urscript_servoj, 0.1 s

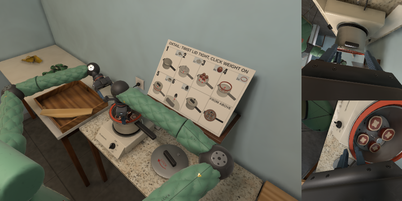R joints 106 22 -83 113 -72 96 -38, 587 91 995, 0 0 -100, 76 65 0, 22. L joints 93 72 -82 109 142 -72 -63, 676 312 985, -9 -81 -57, 99 -11 0, 85. Torso joints 451. Camera 173 -434 1716, 58 48 -66, 64 -76 1
servoj([1.8486, 0.3818, -1.4510, 1.9687, -1.2560, 1.6712, -0.6550]) # right
rq_move(203) # right
servoj([1.6307, 1.2536, -1.4265, 1.8948, 2.4788, -1.2586, -1.0939]) # left
rq_move(59) # left
set_torso([0.451])

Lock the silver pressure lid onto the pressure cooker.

servoj([1.8666, 0.4050, -1.4390, 1.9715, -1.2313, 1.6872, -0.6254]) # right
rq_move(178) # right
